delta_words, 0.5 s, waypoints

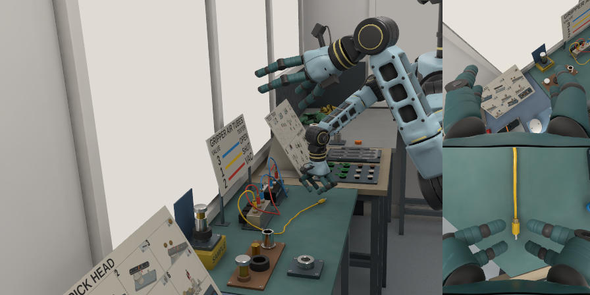R 312 695 1729, 0 100 0, -65 0 76, 25, tips 19 -20 109, 19 21 109, -19 20 109, -19 -20 109. L 119 178 1042, -73 48 49, 68 41 61, 112, tips 19 66 131, 19 -66 131, -19 -66 131, -19 66 131. Base. Camera 737, -2 27 96, 100 7 0

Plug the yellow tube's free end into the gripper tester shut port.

R right 4 down 49 away 1 tipaway 0t500500500i500500500m500500500r500499500 L right 0 B500500500
